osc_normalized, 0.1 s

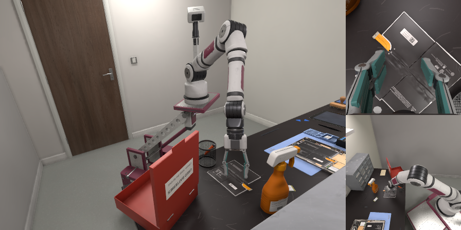R 572 -492 895, 13 -32 -94, -98 -20 -6, 60. Camera 681 -1132 1413, -47 80 -38, 88 48 -8

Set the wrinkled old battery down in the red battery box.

[0.004, 0.012, -0.026, 0.003, 0.004, 0.015, 0.00]
